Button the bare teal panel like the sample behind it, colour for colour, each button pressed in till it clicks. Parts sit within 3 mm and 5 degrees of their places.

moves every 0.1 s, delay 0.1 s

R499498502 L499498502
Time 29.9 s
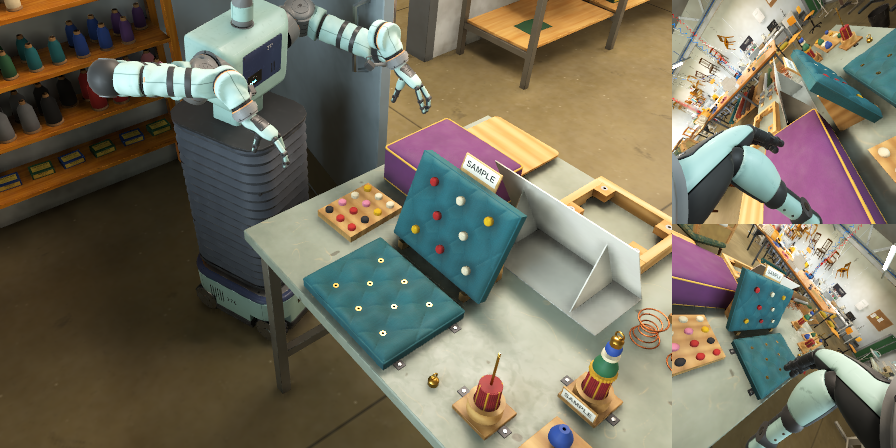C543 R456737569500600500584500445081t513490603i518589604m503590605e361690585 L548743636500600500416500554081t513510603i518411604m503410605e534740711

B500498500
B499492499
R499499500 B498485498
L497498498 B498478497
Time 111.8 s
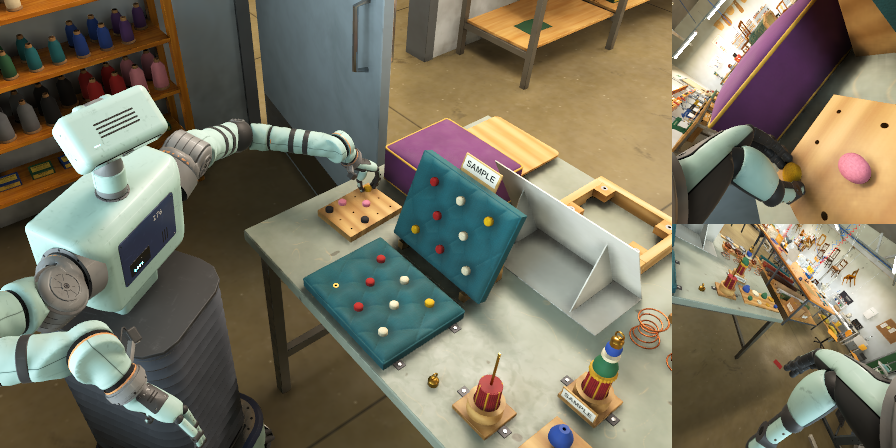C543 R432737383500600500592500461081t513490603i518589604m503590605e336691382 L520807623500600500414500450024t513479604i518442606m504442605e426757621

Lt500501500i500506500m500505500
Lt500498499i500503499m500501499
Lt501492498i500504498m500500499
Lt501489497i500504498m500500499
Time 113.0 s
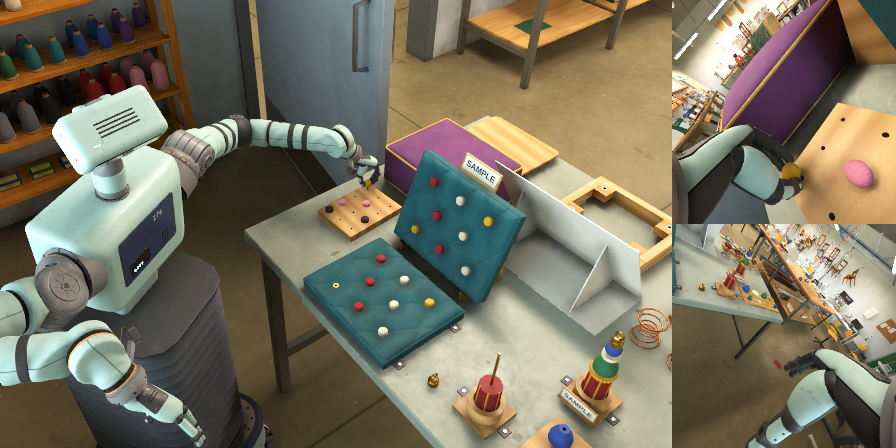C543 R431737383500600500592500461081t513490603i518589604m503590605e336691382 L520800622500600500414500450019t513476604i518446605m503445605e426755622

L497483468500506500500
L496488459500508500500
L496492454499509500500t500493499
L495494451499509500500i499505499
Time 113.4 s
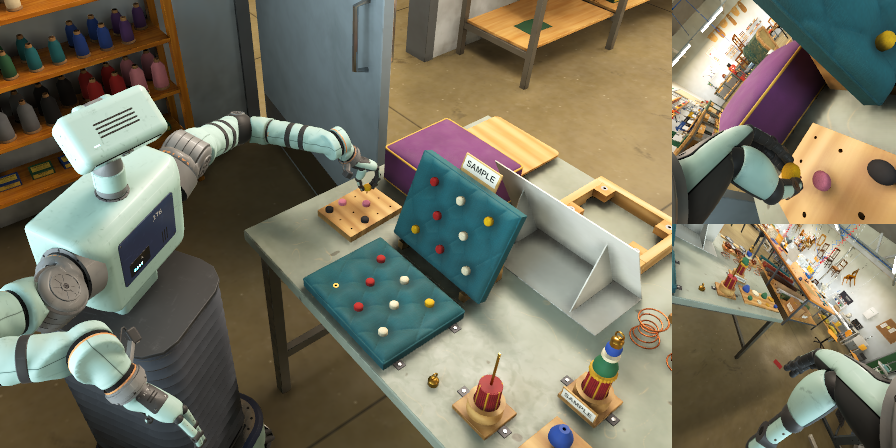C543 R431737383500600500592500461081t513490603i518589604m503590605e336691382 L519795607500600501409500458019t513476604i518445605m503445605e427752623

L495495450500510500500t501491498m500503500
L495496450500510500500e514506493
L495496449499510500500i500506498m500504499
L495496449499510500500
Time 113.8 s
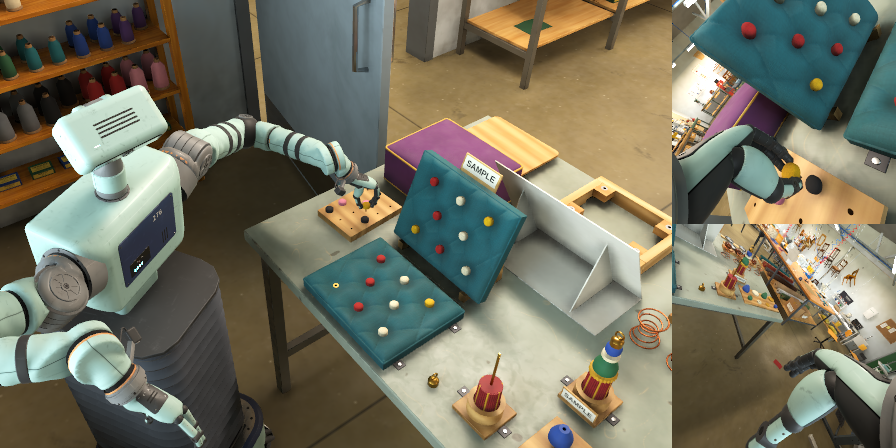C543 R431737383500600500592500461081t513490603i518589604m503590605e336691382 L517793588500600501405500470018t513475604i517445605m503445605e432754621

L495497450499510500500
L493497450499510500500
L487496452499510500500
L480496454499510500500
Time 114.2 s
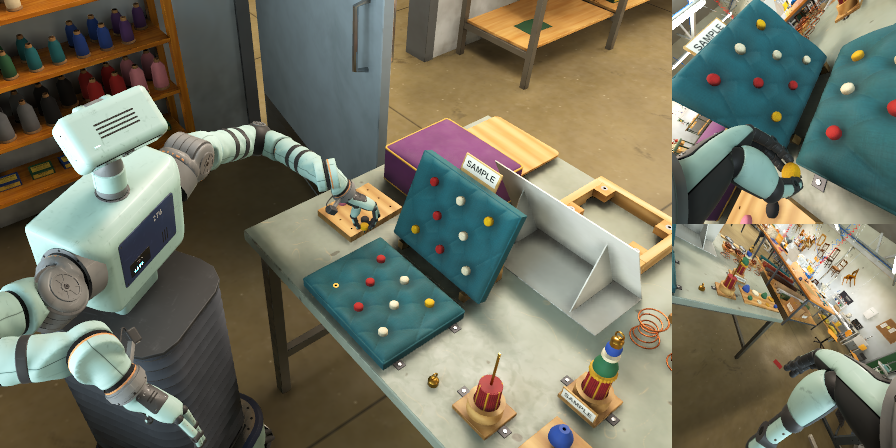C543 R432737383500600500592500461081t513490603i518589604m503590605e336691382 L514792562500600501401500487018t513475604i518446605m503445605e441756616

L476496455499510500500
L475496456499510500500
L476498456499510501500e515516479
L477500457500509501500
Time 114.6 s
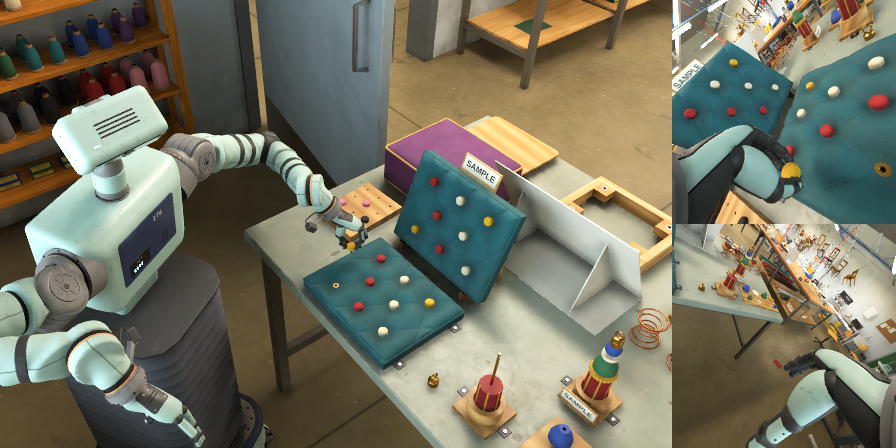C543 R431737383500600500592500461081t513490603i518589604m503590605e336691382 L506791545501600500400501500018t513475604i518446605m503445605e447760610

L480504462
L483509469
L489512480
L494512491
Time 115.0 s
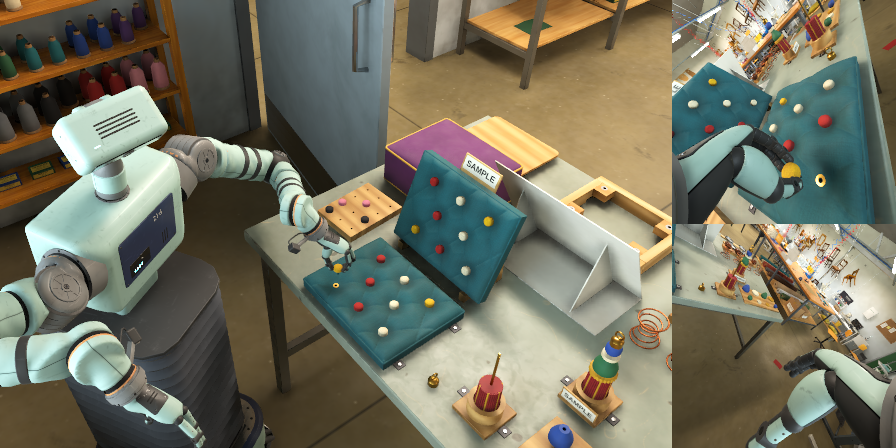C543 R432737383500600500592500461081t513490603i518589604m503590605e336691382 L497795526500600501400500508018t513475604i518446605m503445605e453769599

L497507498t500493498i499505499m501503499
Lt499494498i499504499m501502499
hold
Li500504499
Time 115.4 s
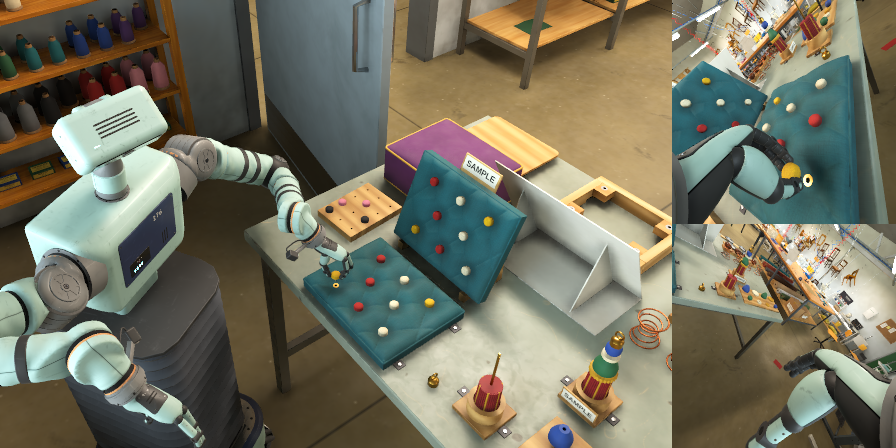C543 R431737383500600500592500461081t513490603i518589604m503590605e336691382 L496798525500600500400500508018t512476604i517445605m504445605e453771597

hold
hold
hold
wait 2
L499503501
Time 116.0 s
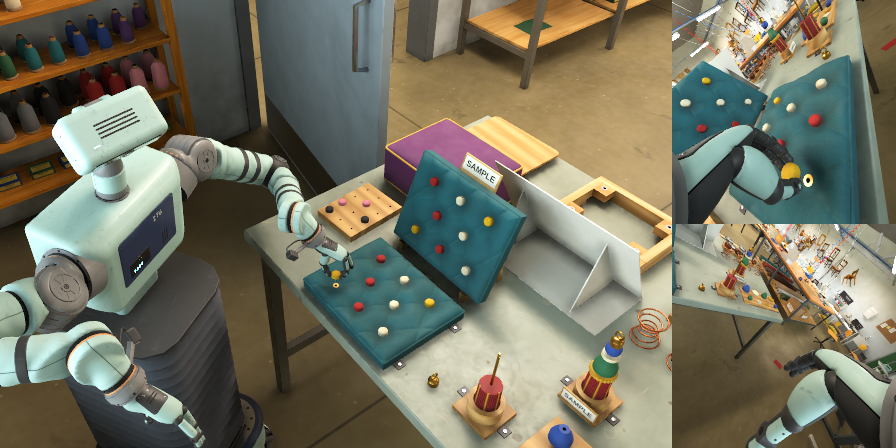C543 R431737383500600500592500461081t513490603i518589604m503590605e336691382 L496797525500600500400500508019t512476604i518445605m504444605e453771597

L498508501t501494499
L499510500
L499510500
L499509501
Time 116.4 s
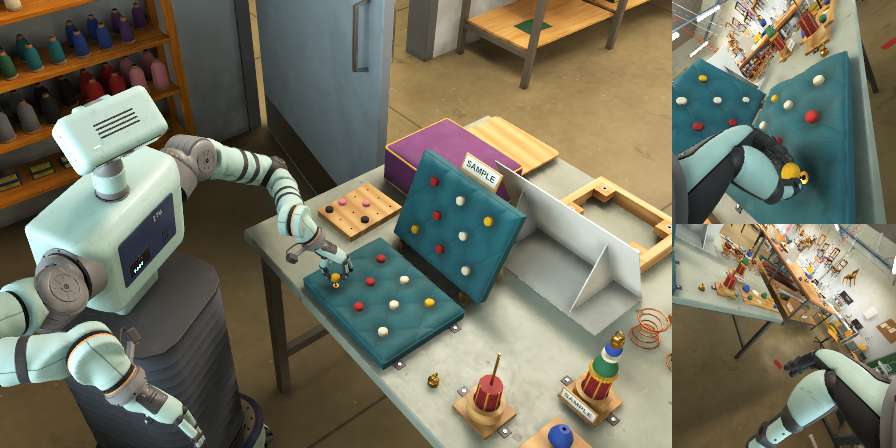C543 R431737383500600500592500461081t513490603i518589604m503590605e336691382 L496801525500600500400500508019t512476604i518445605m504445605e451772597

L499507501t501495499i500503499
Lt500498500i500501500m500501500
Lt500501500i500499500m500499500
L500497500t500501500i500499500m500498500
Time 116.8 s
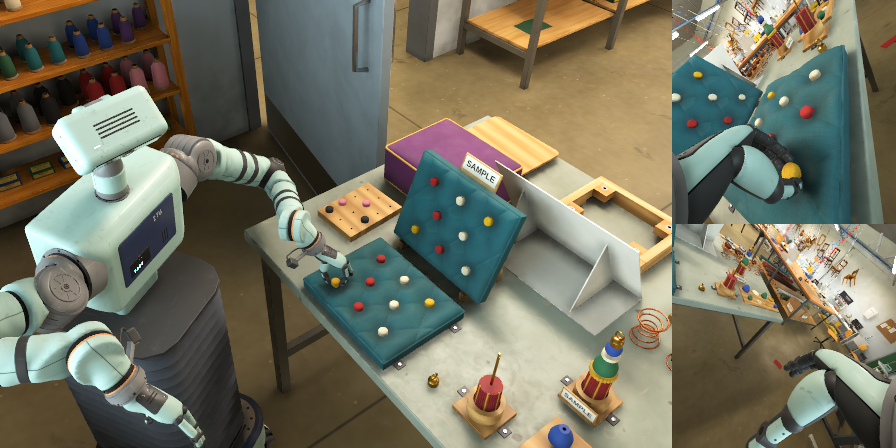C543 R431737383500600500592500461081t513490603i518589604m503590605e336691382 L496804525500600500400500508019t513476604i518445605m504445605e450773597

L500496500t500502500i500498500m500498500
L500494501t500502500i500498500m500498500
L500492503t500497500i500503500m500503500
L500491502t500494500i500505500m500505500
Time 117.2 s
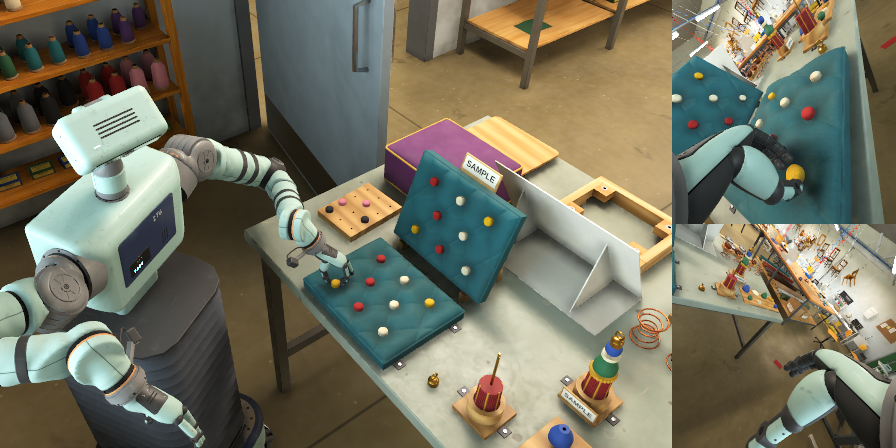C543 R431737383500600500592500461081t513490603i518589604m503590605e336691382 L496803525500600500400500508023t512478604i518443605m504442605e450773597

L499492501
Lt500495500i500505500m500505500
Lt500496500i500505500m500505500
L499501501t500496500m500505500
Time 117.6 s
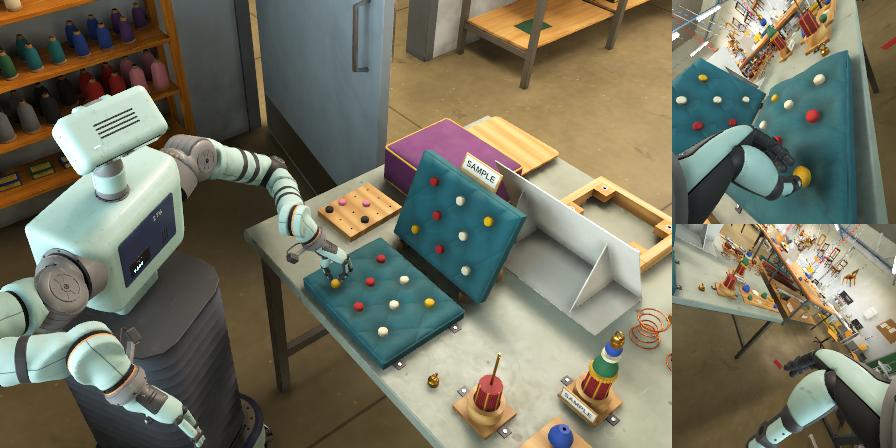C543 R431737383500600500592500461081t513490603i518589604m503590605e336691382 L496800525500600500400500508012t513473605i518448605m504447605e451772598

L499503501t500496499i500503499m500501499
L499504500t500499500i500501500m500502500
L500505500t500497499i500502499
L500507501t501494498i499505499m500503499
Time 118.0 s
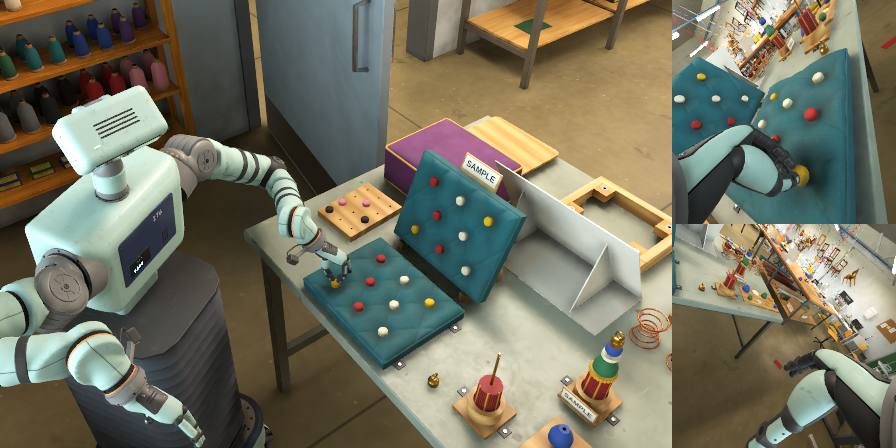C543 R431737383500600500592500461081t513490603i518589604m503590605e336691382 L496802525500600500400500508004t513469604i518452605m504451605e450773598

L499509502t500499500i500501500m499500500
L499512502t501495498i500503499m500501500
L499515503t501494499
Lt501494498
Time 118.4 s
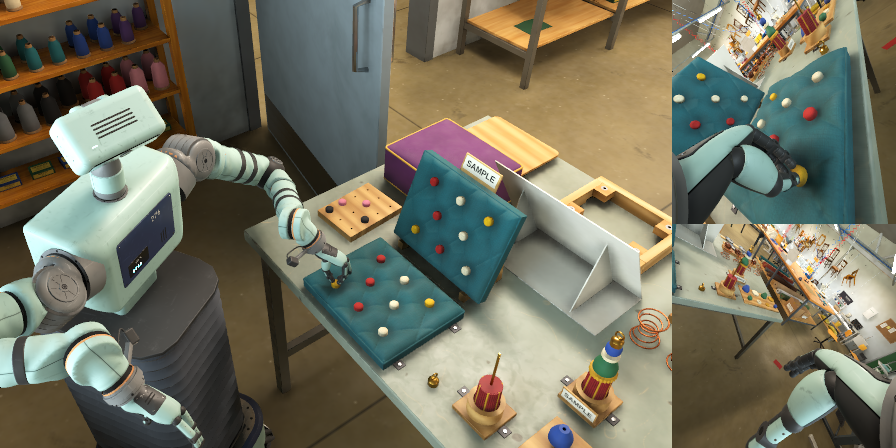C543 R431737382500600501592500461081t513490603i518589604m503590605e336691382 L496803525501600500400501508004t512469604i518453605m503452604e450773598

hold
hold
L499502502t500496499i499502499m500499501
L499489503t500507501i500492501m500490502
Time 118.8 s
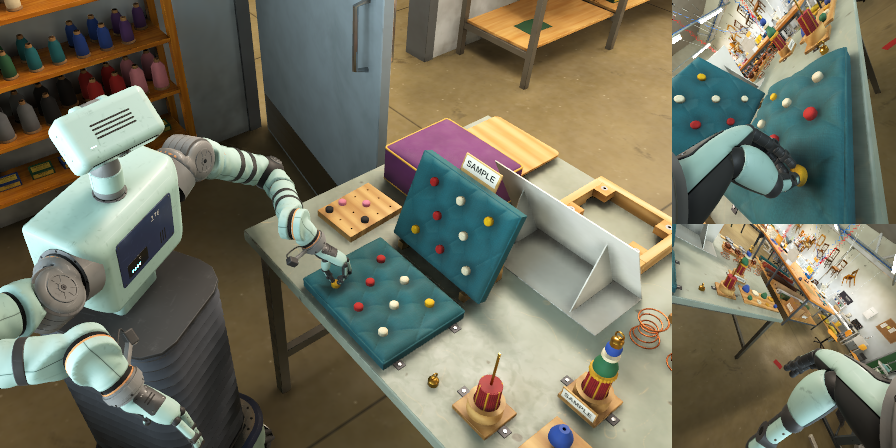C543 R431737382500600501592500461081t513490603i518589604m503590605e336691382 L496803526501600500400501508004t513469604i518452605m504452604e450773598

L502473508t500520501i500481501m500481501
L503462514t500524501i500478500m500480500
L507464525
L512471536
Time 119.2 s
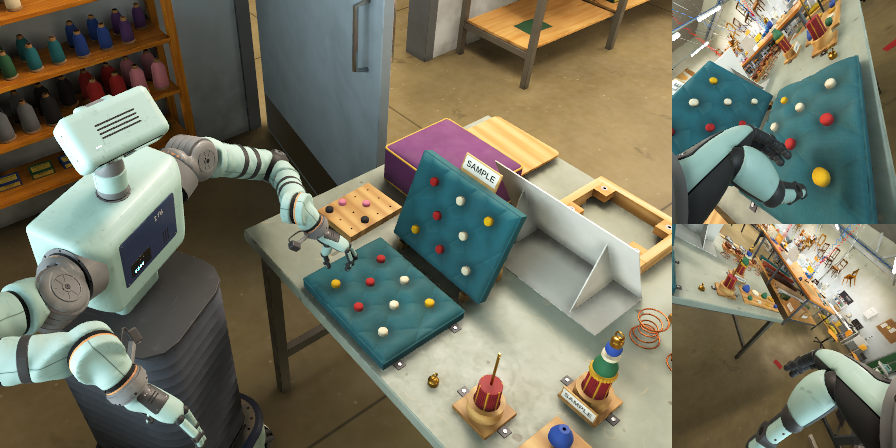C543 R432737383500600500592500461081t513490603i518589604m503590605e336691382 L497794529500600500400500508035t513483605i518436606m504436606e452769600

L513481537
L512488532
L510492525
L506495517
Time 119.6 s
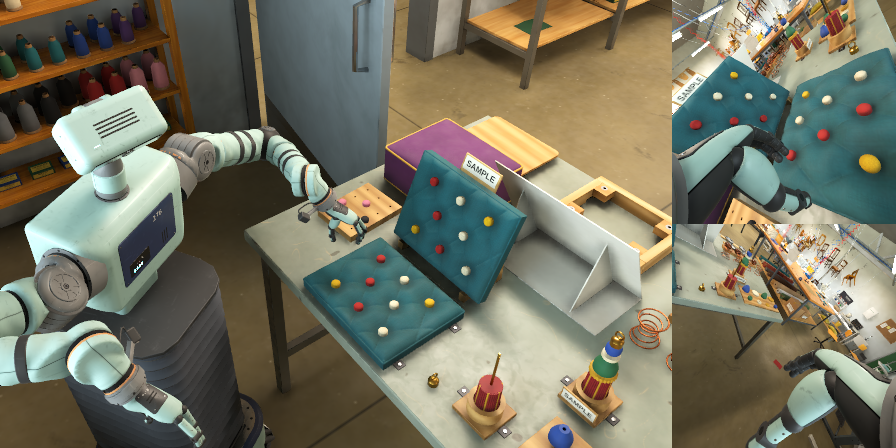C543 R431737383500600500592500461081t513490603i518589604m503590605e336691382 L503784545500600500400500508050t513492605i518430605m504430605e447757611

L502497509
hold
hold
hold
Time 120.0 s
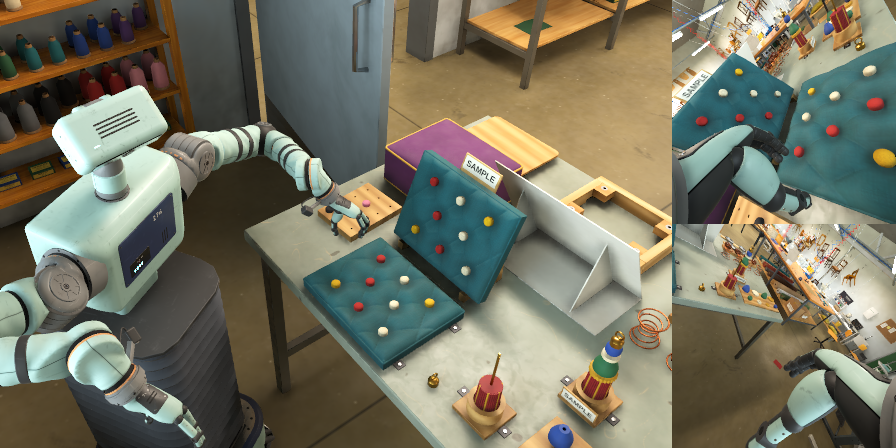C543 R431737383500600500592500461081t513490603i518589604m503590605e336691382 L504784548500600500400500508050t513492605i518430605m504430605e445755614

hold
hold
hold
hold
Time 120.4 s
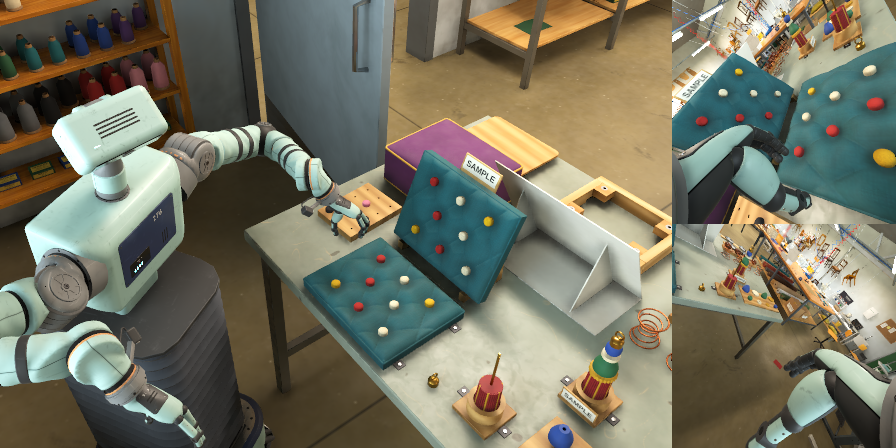C543 R431737383500600500592500461081t513490603i518589604m503590605e336691382 L504784548500600500400500508050t513492605i518430605m504430605e445755614

hold
hold
hold
hold
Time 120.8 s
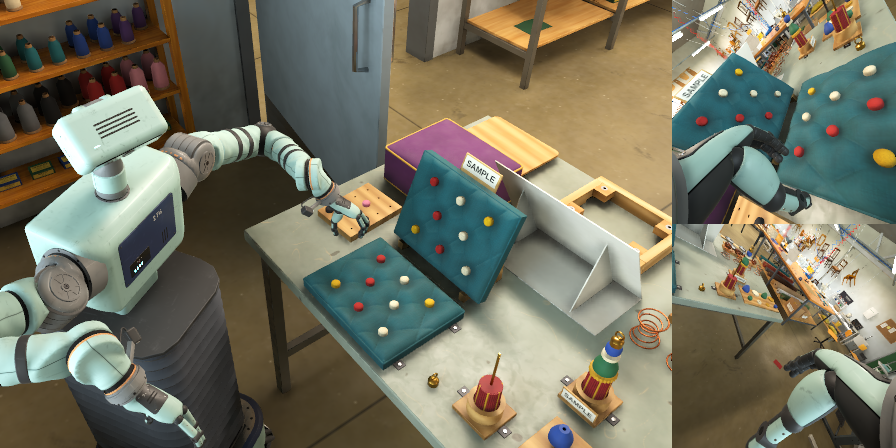C543 R431737383500600500592500461081t513490603i518589604m503590605e336691382 L504784548500600500400500508050t513492605i518430605m504430605e445755614

done
